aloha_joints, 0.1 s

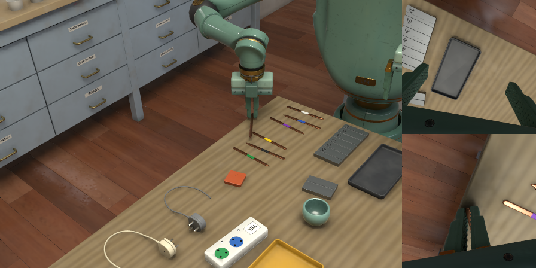R joints 67 55 -67 121 108 -115 76, 428 -241 821, 1 0 -100, -40 92 0, 7. L joints 112 45 -90 120 -117 113 -141, 431 168 977, 0 0 -100, 0 100 0, 110. Torso joints 245. Camera 1465 270 1607, -67 -45 -59, -51 86 -7
[1.958, 0.779, -1.568, 2.099, -2.045, 1.978, -2.468, 1.00, 1.164, 0.960, -1.165, 2.119, 1.884, -2.011, 1.331, 0.06, 0.245]

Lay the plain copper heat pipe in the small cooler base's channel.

[1.957, 0.779, -1.569, 2.098, -2.045, 1.978, -2.469, 1.00, 1.236, 0.892, -1.186, 2.073, 1.944, -2.061, 1.373, 0.00, 0.245]
